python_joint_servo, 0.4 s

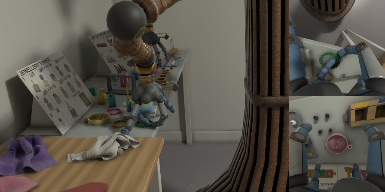R joints 92 84 -116 88 84 -63 -34, 470 -736 70, 0 0 -100, 84 54 0, 195, tips 0 -110 179, 111 0 178, 0 109 179, -110 0 179. L joints 52 73 -135 129 46 -70 59, 380 173 3, 0 0 -100, -84 55 0, 22, tips 0 21 163, 146 0 157, 0 -21 163, -145 0 159. Torso joints 414. Base. Camera 173 1620 566, 14 -95 -29, -99 -12 -9
right.servo_j([1.606, 1.458, -2.033, 1.529, 1.466, -1.106, -0.595])
right.gripper.move(0.195)
right.move_thumb(0.000, -0.110, 0.179)
right.move_index(0.111, 0.000, 0.178)
right.move_middle(0.000, 0.109, 0.179)
right.move_ring(-0.110, 0.000, 0.179)
left.servo_j([0.905, 1.280, -2.354, 2.252, 0.808, -1.217, 1.028])
left.gripper.move(0.022)
left.move_thumb(0.000, 0.021, 0.163)
left.move_index(0.146, 0.000, 0.157)
left.move_middle(0.000, -0.021, 0.163)
left.move_ring(-0.145, 0.000, 0.159)
torso.move(0.414)
base.move(0.000, 0.000, 0.000)

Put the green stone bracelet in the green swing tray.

right.move_index(0.110, 0.000, 0.179)
right.move_middle(0.000, 0.110, 0.179)
left.servo_j([0.905, 1.277, -2.357, 2.248, 0.804, -1.216, 1.028])
left.gripper.move(0.007)
left.move_thumb(0.000, 0.013, 0.163)
left.move_middle(0.000, -0.013, 0.163)
left.move_ring(-0.146, 0.000, 0.158)
